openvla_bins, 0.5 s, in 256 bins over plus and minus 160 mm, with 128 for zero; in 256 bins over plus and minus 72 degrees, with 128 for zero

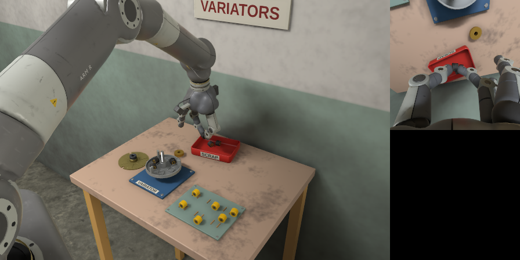R 32 5 1112, 9 77 63, -61 -46 65, 9, tips 0 -17 175, 30 96 176, 0 15 177, -30 99 175. Camera 665, -3 -86 -50

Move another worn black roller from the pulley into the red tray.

146 163 170 128 110 117 0 128 128 128 128 128 128 128 128 128 128 128 128
